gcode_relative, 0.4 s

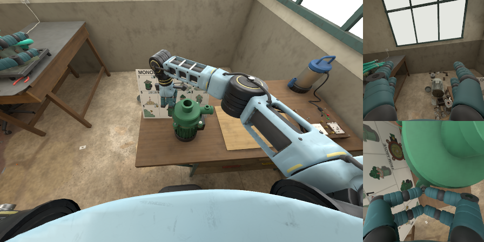R 529 19 196, -9 -9 -99, -96 27 6, 3, tips 19 -9 109, 19 10 110, -19 7 109, -19 -6 109. L 477 426 527, 100 4 -7, 3 -99 -14, 112, tips 19 66 131, 19 -66 131, -19 -66 131, -19 66 131. Base. Camera 122 -3 675, 53 -4 -84, -8 -100 0

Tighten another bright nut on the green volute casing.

T1 G91 G1 X8.6 Y-5.6 Z-0.2 A-1.8 B-3.1 C-30.0 S0.0
T1 M100 (thumb) 0.0 2.3 -0.9
T1 M100 (index) 0.0 -4.4 -2.0
T1 M100 (middle) 0.0 -3.9 -2.3
T1 M100 (ring) 0.0 3.9 -1.4
